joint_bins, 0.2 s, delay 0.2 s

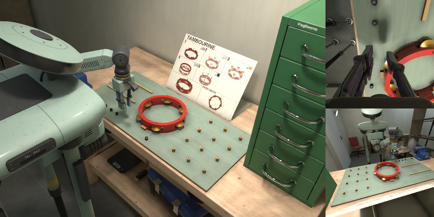R joints -94 105 60 131 59 101 45, 508 123 98, 1 0 -100, 100 1 1, 27. Torso joints 590. Base. Camera -160 -754 929, 57 55 -62, 70 -71 1

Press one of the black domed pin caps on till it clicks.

118 125 139 132 138 121 139 57 128 128 128 128
